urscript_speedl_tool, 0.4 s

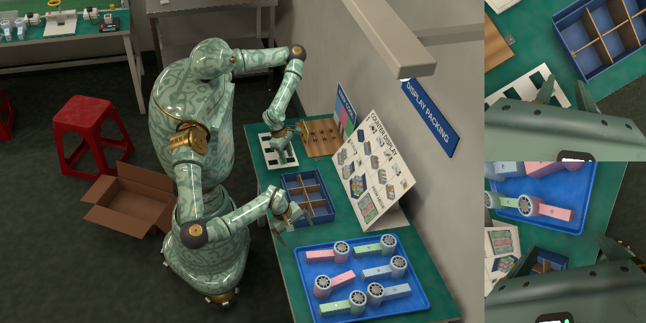R 165 1367 991, 42 91 -1, -80 37 -48, 110. L 160 1392 1400, 29 94 -19, -55 0 -83, 39. Base. Camera 1489, -2 71 70, 100 2 0

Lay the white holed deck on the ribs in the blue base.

speedl(in_tool([0.000, 0.000, 0.000, 0.00, 0.00, 0.00]), a=5) # right
rq_move(0) # right
speedl(in_tool([-0.081, -0.080, -0.026, -0.24, 0.01, 0.65]), a=5) # left
rq_move(150) # left
set_base([0.000, 0.000, 0.000])
